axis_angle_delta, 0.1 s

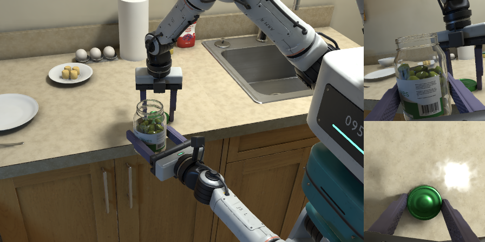R 355 -526 14, -3 -10 -99, -97 24 0, 70. L 432 -387 77, 31 -95 0, -95 -31 0, 80. Camera 663 462 722, -30 -76 -57, -94 33 5

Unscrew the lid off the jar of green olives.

right position: -0.1 0.0 -0.1; rotation: 0.08 -0.93 0.35 0.1; gripper: 6.1
left position: 0.0 0.0 0.1; rotation: -0.96 0.24 0.15 0.2; gripper: 7.0
